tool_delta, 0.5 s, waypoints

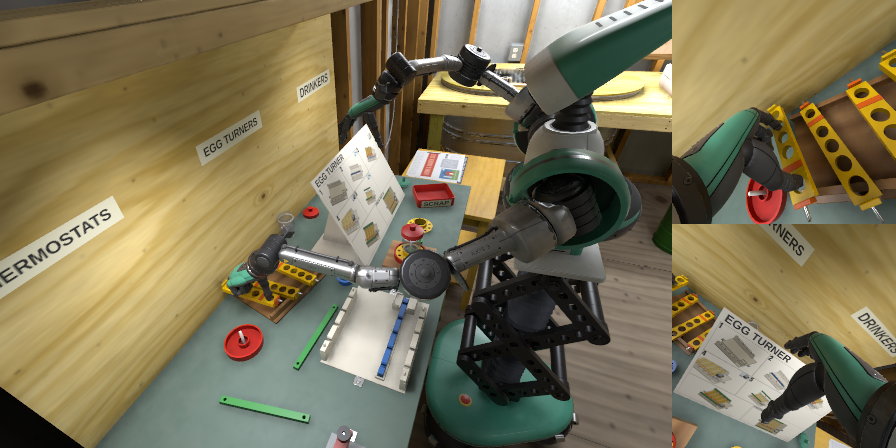R 45 405 930, 0 100 0, -92 0 40, 96, tips 15 -12 123, 21 106 124, 4 106 125, -13 107 122, -28 104 102. L -267 683 622, 0 100 1, 92 1 -39, 52, tips 15 -1 124, 15 -93 126, 6 -44 65, -10 -41 58, -21 -41 53. Base. Camera 754, -4 60 80, 100 7 0

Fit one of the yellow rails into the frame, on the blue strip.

R500500500 L488584462500500500485t500493501i500507501m500500500r500500500l500500500 B500500500
